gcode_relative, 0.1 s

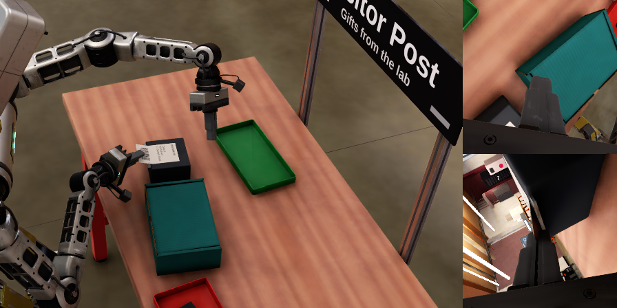R 411 138 886, 70 67 -24, -31 -2 -95, 0. L 598 62 1010, 1 -50 -87, -69 -63 35, 0. Base. Camera 338 -1312 2239, 17 72 -68, 98 -17 6

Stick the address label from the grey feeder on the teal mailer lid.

T1 G91 G1 X1.9 Y-0.4 Z11.0 A0.0 B0.0 C0.0 S0.1
